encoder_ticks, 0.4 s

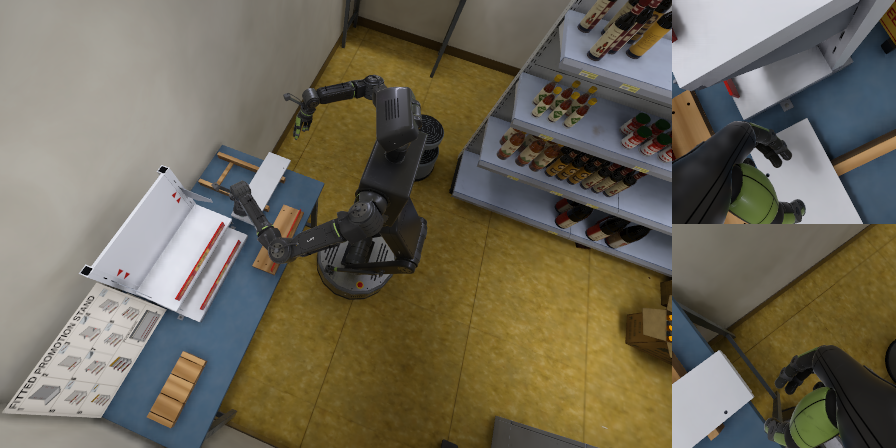R joints 55 55 -62 103 66 -79 118, 492 -230 181, 2 66 -75, 34 -71 -61, 35, tips 15 22 124, 23 72 126, 6 73 125, -10 41 66, -22 39 60. L joints 56 33 -59 77 58 -83 133, 577 174 135, 20 -65 -74, 0 -75 66, 46, tips 15 -16 125, 24 -78 126, 6 -77 126, -10 -40 66, -22 -40 59. Torso joints 450. Base. Camera 57 670 1394, 7 -40 -91, -94 -34 8
2670,2676,1347,3216,2800,1146,3387,35,15,22,124,23,72,126,6,73,125,-10,41,66,-22,39,60,2683,2421,1373,2926,2705,1099,3563,46,15,-16,125,24,-78,126,6,-77,126,-10,-40,66,-22,-40,59,450,0,0,2048

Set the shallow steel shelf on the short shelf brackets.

2666,2685,1350,3211,2807,1156,3375,36,15,22,125,23,72,126,6,73,126,-10,41,66,-21,39,60,2687,2412,1370,2928,2700,1093,3572,46,15,-16,125,24,-78,126,6,-77,126,-10,-40,66,-21,-40,59,450,0,26,2029
